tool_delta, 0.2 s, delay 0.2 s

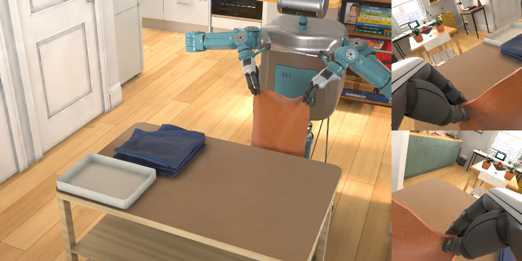R 244 799 1825, 32 91 -26, -31 -16 -94, 0, tips 15 38 125, 20 52 125, 4 50 127. L 423 799 1743, -41 91 8, 52 16 84, 0, tips 14 -39 126, 21 -52 126, 3 -51 126. Base. Camera 1829, 0 47 88, 100 0 0

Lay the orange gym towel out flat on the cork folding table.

R468509552503497504500t502517494i499490496m501492496 L480489557497498495501t502481493i499514494m501506497 B500500500
